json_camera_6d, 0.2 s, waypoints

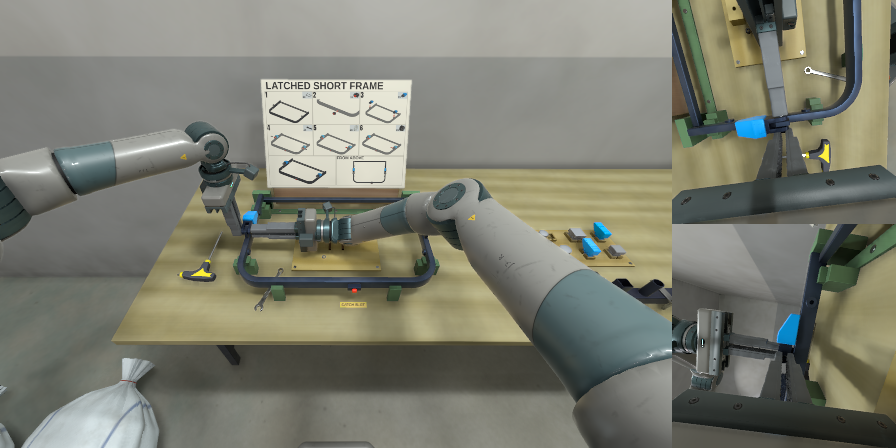R -219 19 762, -100 0 -1, -1 70 72, 9. L -269 14 757, 0 71 71, 1 71 -71, 8. Base. Head 0 45. Camera 638, 0 -70 -71
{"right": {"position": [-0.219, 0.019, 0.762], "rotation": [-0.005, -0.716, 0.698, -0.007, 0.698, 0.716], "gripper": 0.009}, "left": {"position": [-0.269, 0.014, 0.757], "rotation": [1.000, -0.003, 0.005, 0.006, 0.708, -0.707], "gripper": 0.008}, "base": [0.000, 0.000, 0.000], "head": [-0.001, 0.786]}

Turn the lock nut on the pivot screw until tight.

{"right": {"position": [-0.219, 0.019, 0.762], "rotation": [-0.005, -0.711, 0.703, -0.005, 0.703, 0.711], "gripper": 0.000}, "left": {"position": [-0.269, 0.015, 0.757], "rotation": [1.000, 0.001, 0.002, 0.000, 0.708, -0.706], "gripper": 0.000}, "base": [0.000, 0.000, 0.000], "head": [0.000, 0.786]}
